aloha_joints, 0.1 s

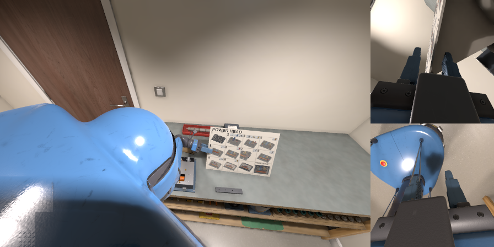R joints 6 -42 108 0 -66 -1, 141 -222 736, 1 0 -100, -8 -100 0, 46. L joints 51 22 54 79 -97 105, 521 410 949, 65 -75 -15, 61 62 -50, 41. Torso joints 754. Base. Head 55 43. Camera 78 68 1685, 42 60 -68, 82 -57 0
[0.881, 0.378, 0.950, 1.385, -1.699, 1.832, 0.44, 0.101, -0.732, 1.882, -0.001, -1.145, -0.017, 0.49, 0.754, 0.000, 0.000, 0.000, 0.959, 0.751]

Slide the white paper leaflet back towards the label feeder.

[0.880, 0.379, 0.951, 1.386, -1.698, 1.832, 0.50, 0.102, -0.732, 1.882, -0.001, -1.144, -0.018, 0.49, 0.754, 0.000, 0.000, 0.000, 0.958, 0.751]
